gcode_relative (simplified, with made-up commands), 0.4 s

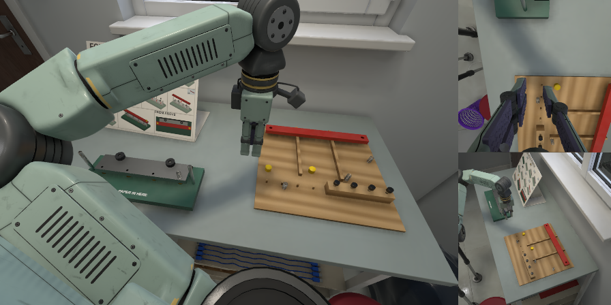R 548 131 184, 0 0 -100, 96 28 0, 25. Base. Camera 228 35 505, 62 30 -73, 43 -90 0

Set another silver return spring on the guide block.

G91 G1 X31.1 Y-72.8 Z-41.6 A0.3 B0.3 C0.0 S25.1
